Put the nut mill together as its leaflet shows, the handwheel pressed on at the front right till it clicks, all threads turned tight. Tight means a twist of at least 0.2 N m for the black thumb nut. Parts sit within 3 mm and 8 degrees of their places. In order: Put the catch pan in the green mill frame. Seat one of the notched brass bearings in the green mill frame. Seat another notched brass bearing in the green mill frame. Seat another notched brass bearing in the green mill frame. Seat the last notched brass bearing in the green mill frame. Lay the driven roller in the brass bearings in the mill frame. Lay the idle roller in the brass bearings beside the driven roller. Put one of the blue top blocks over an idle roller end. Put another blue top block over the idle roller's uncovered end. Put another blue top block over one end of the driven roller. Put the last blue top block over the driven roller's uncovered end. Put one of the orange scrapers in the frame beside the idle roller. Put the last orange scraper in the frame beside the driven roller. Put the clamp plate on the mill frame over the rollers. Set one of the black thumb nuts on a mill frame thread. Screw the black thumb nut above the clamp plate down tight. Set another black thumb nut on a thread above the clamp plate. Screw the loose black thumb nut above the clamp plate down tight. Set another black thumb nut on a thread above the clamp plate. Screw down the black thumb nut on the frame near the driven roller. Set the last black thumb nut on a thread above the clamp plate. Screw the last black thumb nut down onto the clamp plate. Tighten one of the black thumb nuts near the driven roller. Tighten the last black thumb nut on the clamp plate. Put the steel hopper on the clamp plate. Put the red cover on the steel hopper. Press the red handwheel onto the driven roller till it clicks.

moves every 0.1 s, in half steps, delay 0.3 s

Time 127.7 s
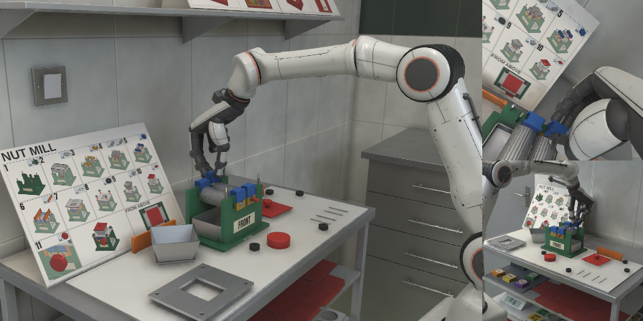C516 R483594554505600497422506562016t522546676i533583678m509584678r486561579l469560573e591519476

R503502499
R503500499
hold
hold
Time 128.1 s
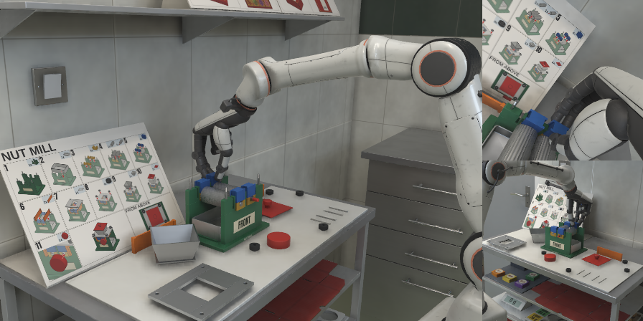C516 R483596554499600501421498562016t522546676i533582678m509584678r486561579l469560573e594517473

hold
Rt500509497i499495498m500496498
Rt501500500i500499500m500499500
Rt500499500i500501500m500501500
Rt500499500i500502500m500502500
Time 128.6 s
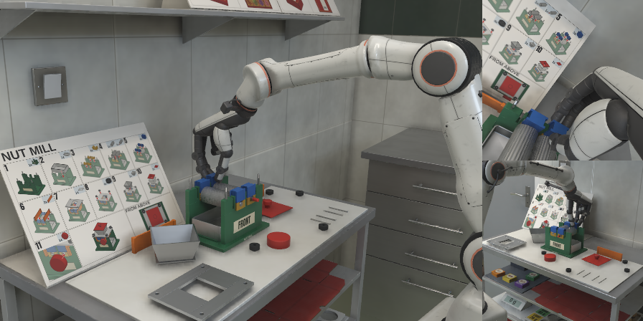C516 R483596554499600501422498562016t522546676i533582678m509584678r486561579l469560573e594517473

Rt500499500i500503500m500503500
Rt500498500i500503500m500503500
Rt500495500i500508500m500506500r500497504l501497503
Rt499496500r500495505l500498504
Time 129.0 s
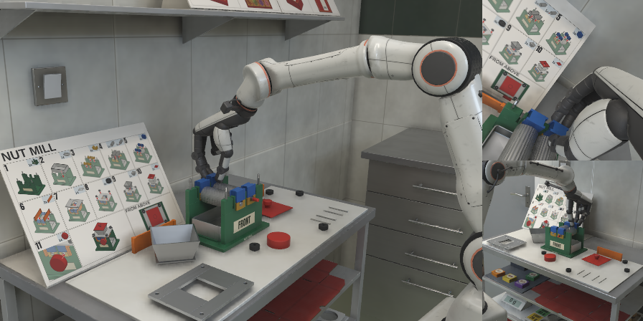C516 R483596554499600501422498562021t522543676i533585678m509586678r486561579l469560573e594517473

Rt500499500i500505500r500499507l501497508
Rt500501500r500499505l500500505
R502486501l501499503
R503464499r500500503l501500502
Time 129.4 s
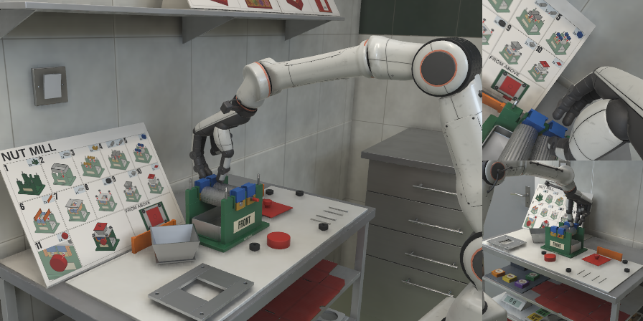C516 R483596554499600501422498562032t521539676i533592678m509592678r486557585l469557577e594517473

R503458499r500500503l501500502
R503474499r500500503l500500502
Rr500500503l500500503
Rr500500503
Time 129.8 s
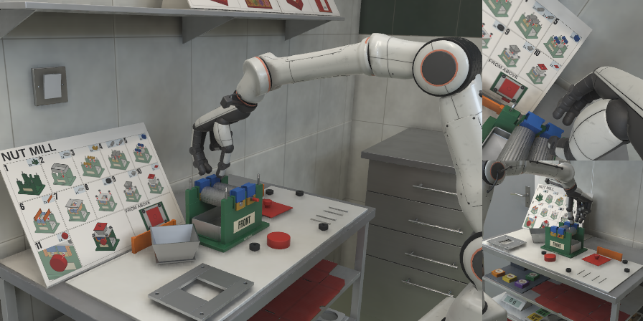C516 R483590554499600502422498562031t522541677i533592678m509592678r486558589l470556581e595517473

Rr500500503
R505484504t500505500i500494500m500494500l501499501
R509462510
R524460534501498503500i500494500m500494500
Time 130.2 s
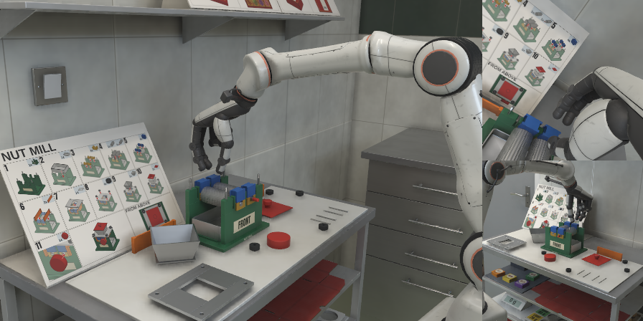C516 R483590554499600501422498562031t522541677i533592678m509592678r486557593l469556584e594517473

R545482569t500501500i500499500m500499500
R557516595499498502500t500504499i500497499m500497499r500500499l500500499
R559542602t499501500i500499500m500499500r499500500l500501500
R557558595t500503499i500497499m500498499l500500499
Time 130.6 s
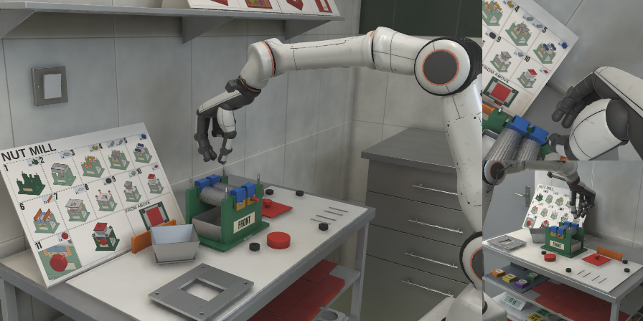C516 R488584562498600502421497561020t522545677i533586678m509586678r486557594l470555585e595517475

R558566593502498501500t500508498i499495499m500495498r500501497l500501497
R555570590t500501500i500499500m500499500r501500500l501500500
R550572584t500505499i500498499m500498499r500500498l501500499
R540570566t499496502i501504501m500503502r500500502l500499502
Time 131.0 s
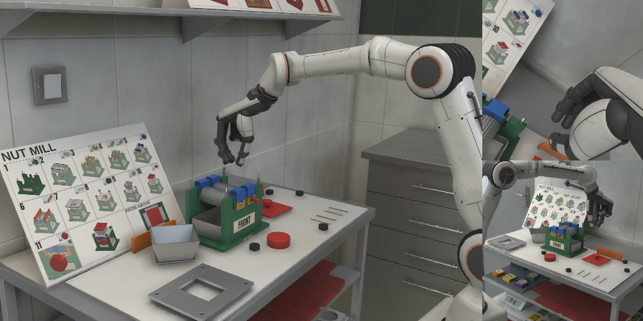C516 R500596583498600501420498560013t522549676i533583677m509584677r486557593l470556584e595521486

R526560541t500497501m500503501
R515540518502500501500
R507516505
Rl501500500
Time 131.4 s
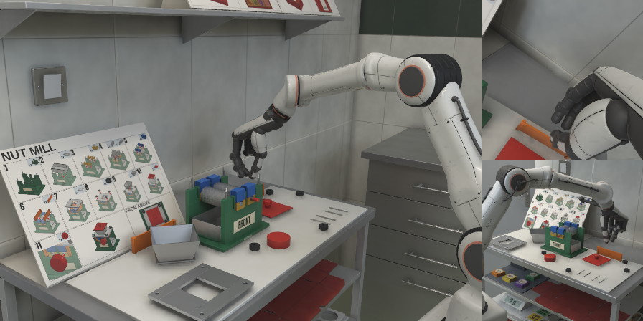C516 R508611598498600501420497560014t521549676i534584678m509584678r486557593l469555584e594526495

R499498497502500501500
hold
R501498498
R503504499
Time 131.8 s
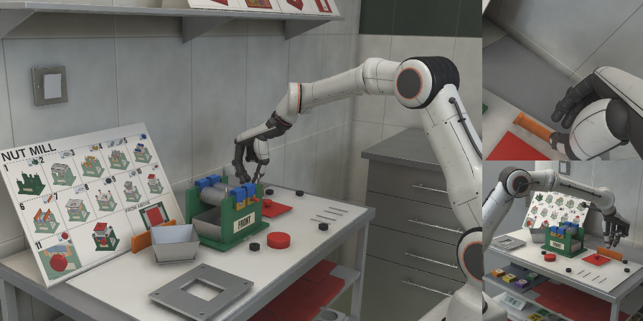C516 R509613599497600502420497559016t521548676i534585678m509585678r486557594l470555585e594527496

R501518496501500503500
R501530496
R501534498
R501526498
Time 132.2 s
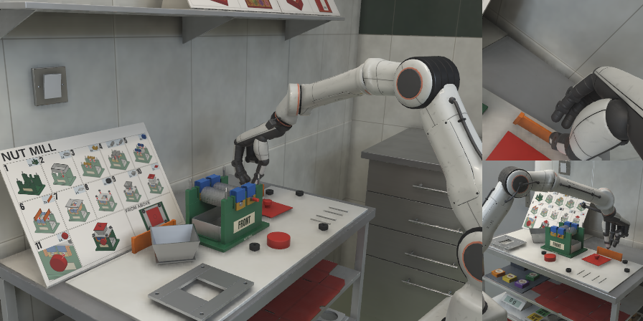C516 R509615599497600502420496559016t521548676i534585678m509585678r486557594l470555585e594527496

R501514498
hold
hold
hold
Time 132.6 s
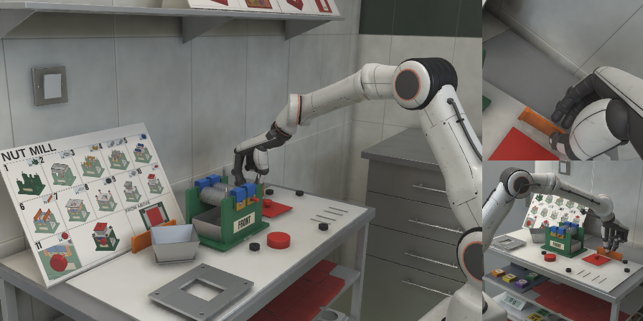C516 R509621598496600502420496559016t521548676i534585678m509585678r486557594l470555585e593528497

hold
hold
R501496498
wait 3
Rt500504500i500495500m500495500
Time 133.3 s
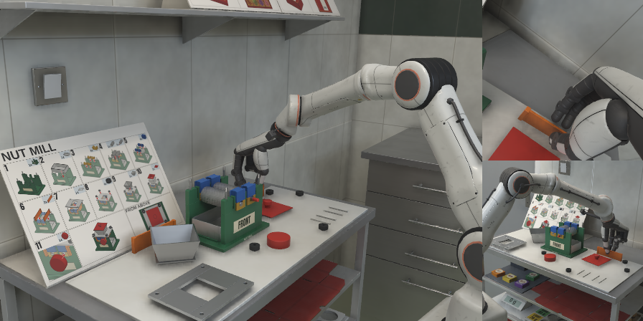C516 R509620598496600503420495559016t521548676i534585678m509585678r486557594l470555585e593528497

hold
Rt500504500i500494500m500495500
Rt500504500i500494500m500494500
Ri500494500m500495500
Rt500504500i500494499m500494499
Rt500500499i499498499m500499499
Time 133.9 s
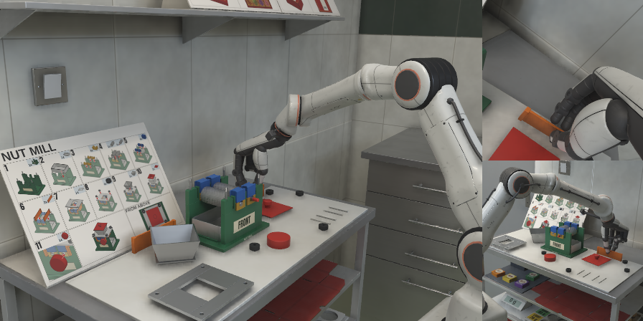C516 R509620598496600503420495559007t522552676i534580678m509580678r486557594l470555585e593528497

Rt500508497i499497498m500497498r500500498l500500499
Rt501515495i498494498m500495497r500500496l501500496
Rt502519494i498492497m499492496r500500496
R503484499502504501500t502517494r500500496l501501496
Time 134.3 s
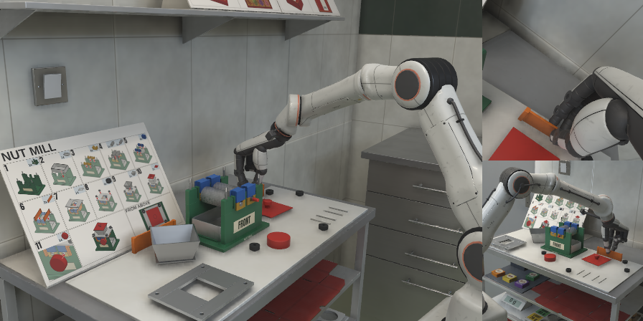C516 R509620598496600502420495559002t522553677i534576678m509576678r486557594l470555585e593528497

R503462499502506501500i498491496m499491496r500500496l501501496
R501428496500514500500r500500496
R499398496501526498500i498491497r500501496l500501497
R498384489501536498500r499501496l500501497
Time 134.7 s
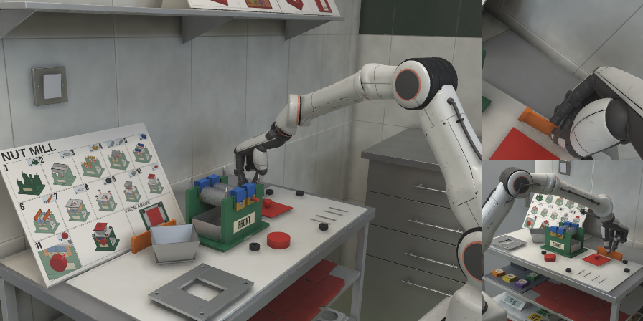C516 R509619599496600503421495561000t521556676i534575678m508576678r486557589l470556580e594526495

R494382476501544498500
R488394462501548496500r499501496l500501497
R479410441502550494500
R473428427500550494500
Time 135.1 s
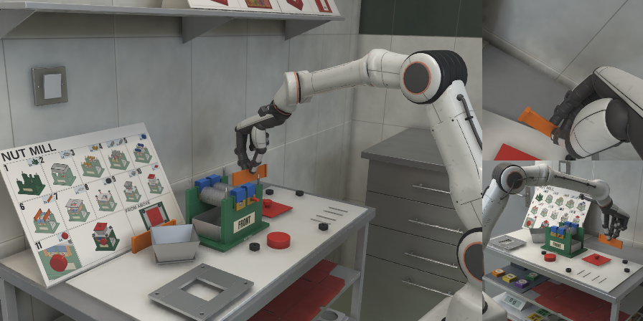C516 R508598597497600504435495576000t521555676i534575678m509575678r486558584l470557576e595522487

R465448409499554496500t502517494r500502498l500501498
R460466392499556496500
R456482382498556493500
R454490379498554493500
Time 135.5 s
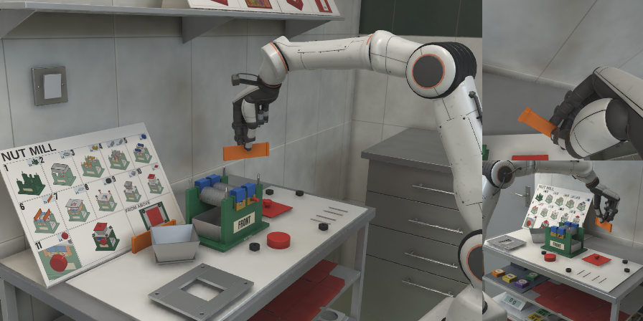C516 R504580584500600505468496595000t521555676i534575678m509575678r486559581l469558573e593519478

R454498379498554495500
R458502381496554494500
R460514388494554494500
R462526395494554494500
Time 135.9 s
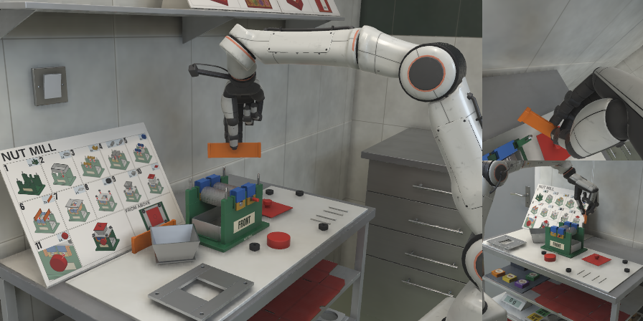C516 R494576559503600505509495599000t521555676i534575678m509575678r486560580l469559572e583521472

R472538420495546496500
R485546452495534496500
R497536480495520496500
R500518494
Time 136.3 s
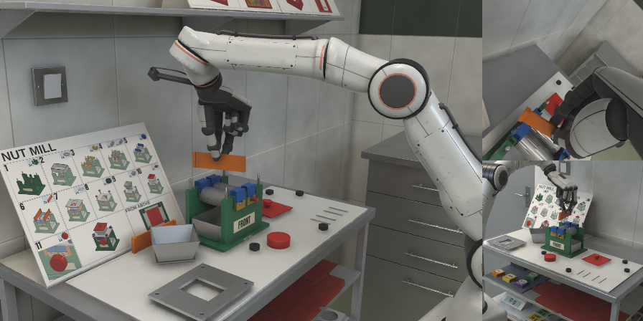C516 R486579536506600502547496588000t521555676i534575678m509575678r486560580l469559572e567531470

hold
hold
hold
R503500499498500499500
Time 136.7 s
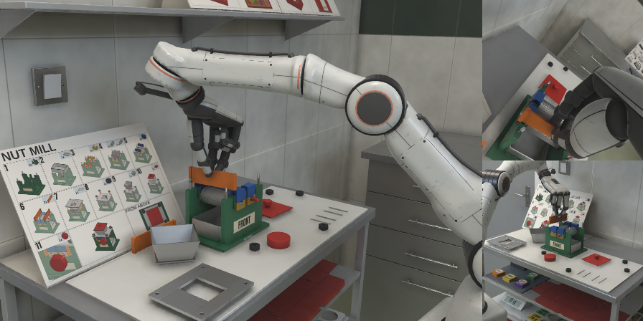C516 R484585532507600500558496581000t521555676i534575678m509575678r486560580l469559572e563535471

hold
R504500501501500498500
R503502503503500497500
R501504503505500498500
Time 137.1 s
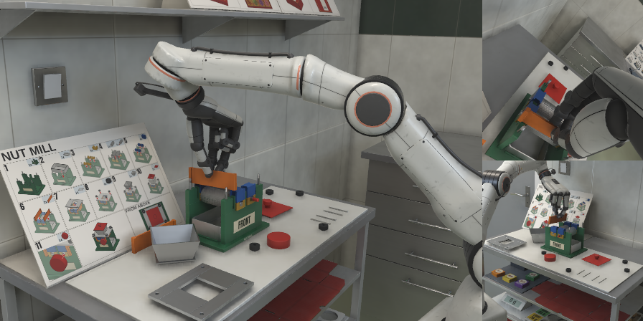C516 R484586532508600499558496582000t521555676i534575678m509575678r486560580l469559572e562535471

R502504501505500498500
R504506499
R504510499503500499500
R504510499
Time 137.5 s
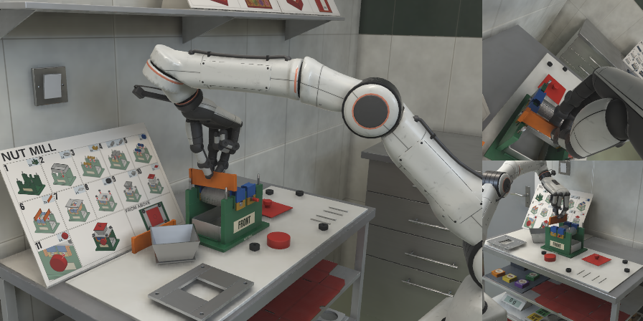C516 R484587533510600501558493581000t521555676i534575678m509575678r486560580l469559572e561536471

R506510496
R508512496
R507512498501500503500
R504510499502500505500
